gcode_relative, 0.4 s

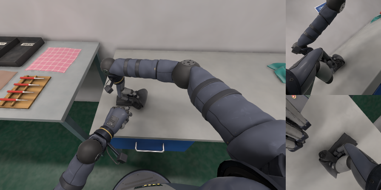R 518 -62 843, -21 -81 -55, 13 53 -83, 7, tips 15 37 123, 21 59 125, 4 58 124, -13 55 122, -27 57 110. L 406 -15 871, 49 -41 -77, -59 49 -64, 0, tips 21 -44 80, 18 -48 125, 6 -43 75, -10 -40 66, -22 -38 60. Base. Head -12 52. Camera 124 -15 1374, 60 -13 -79, -21 -98 0

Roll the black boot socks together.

T1 G91 G1 X0.6 Y2.6 Z-1.8 A-3.1 B0.8 C0.1 S0.0
T2 G91 G1 X0.7 Y2.5 Z0.1
